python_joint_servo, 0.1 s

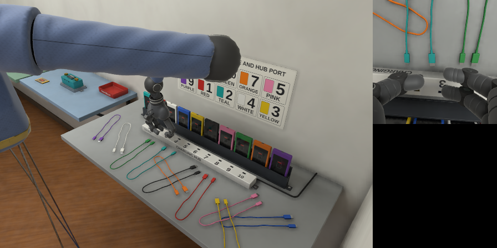R joints 81 33 -107 109 -69 -22 67, 680 -119 933, 13 0 -99, -11 99 -1, 26, tips 0 -27 159, 15 22 160, -15 21 160. Torso joints 911. Base. Camera 39 -950 1661, 58 61 -54, 73 -69 1
arm.servo_j([1.414, 0.584, -1.868, 1.907, -1.210, -0.381, 1.175])
arm.gripper.move(0.026)
arm.move_thumb(0.000, -0.027, 0.159)
arm.move_index(0.015, 0.022, 0.160)
arm.move_middle(-0.015, 0.021, 0.160)
torso.move(0.911)
base.move(0.000, 0.000, 0.000)

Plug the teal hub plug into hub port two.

arm.servo_j([1.425, 0.556, -1.892, 1.876, -1.241, -0.376, 1.114])
arm.gripper.move(0.021)
arm.move_thumb(0.000, -0.023, 0.159)
arm.move_index(0.015, 0.020, 0.160)
arm.move_middle(-0.015, 0.019, 0.160)
